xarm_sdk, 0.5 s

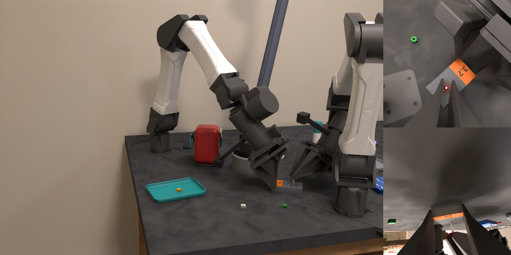R 72 113 17, -30 58 -76, -90 -45 1, 39. L 49 160 46, 54 -25 -80, -45 -89 -2, 11. Camera 841 527 392, -72 -64 -27, -66 75 1
right.set_servo_cartesian([71.8, 113.1, 17.5, 179.5, 40.9, -63.9])
right.set_gripper_position(447)
left.set_servo_cartesian([49.0, 160.1, 45.8, -178.4, -36.5, -27.7])
left.set_gripper_position(127)

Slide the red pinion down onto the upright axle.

right.set_servo_cartesian([71.8, 113.0, 17.5, 179.5, 40.8, -63.8])
right.set_gripper_position(334)
left.set_servo_cartesian([49.1, 160.2, 30.0, -178.7, -36.2, -27.2])
left.set_gripper_position(5)
